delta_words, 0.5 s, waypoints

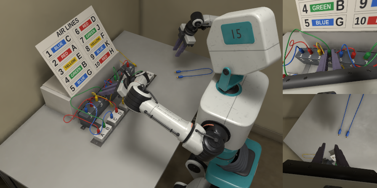R 214 1016 1321, -30 94 17, 24 25 -94, 36. L -195 1063 1032, -80 56 21, 25 0 97, 14. Base. Camera 1173, 1 72 69, 100 -1 0

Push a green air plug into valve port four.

R left 1 down 1 L right 1 down 14 away 1 tipright 1 close 13 B500500500
